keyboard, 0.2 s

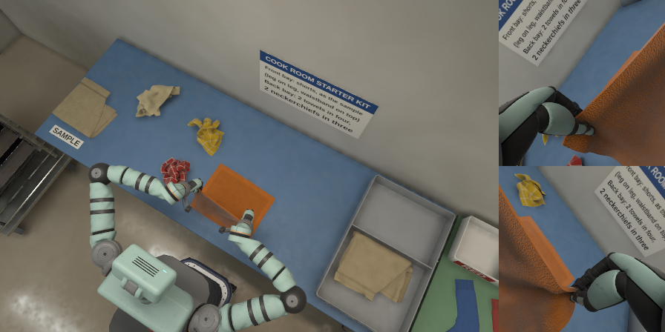R -41 1496 303, -1 100 -1, 38 1 92, 0, tips 12 34 104, 18 41 105, 4 35 101. L -257 1504 438, -1 100 0, -66 -1 -75, 0, tips 13 -34 106, 19 -45 106, 3 -41 106. Base. Camera 1707, -2 94 34, 100 2 0

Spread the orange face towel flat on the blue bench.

R> d7 f11 w12 k1 L> d6 f12 w12 k1 j1
